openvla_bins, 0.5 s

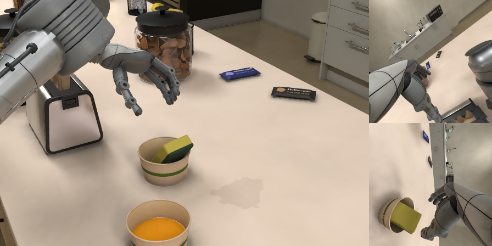R -65 -42 1016, 49 86 -14, 74 -33 58, 74, tips 11 6 134, 25 96 136, 7 96 135, -11 96 131. L -248 -298 1085, 1 88 48, -87 24 -42, 104, tips 9 10 133, 25 -112 135, 7 -113 135, -11 -113 131. Camera 614, -2 -88 -48

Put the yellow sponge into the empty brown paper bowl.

119 88 116 128 128 128 184 128 128 128 128 128 128 128 128 128 128 128 128 128 128 128 128 128 128 255 128 128 128 128 128 128 128 128 128 128 128 128
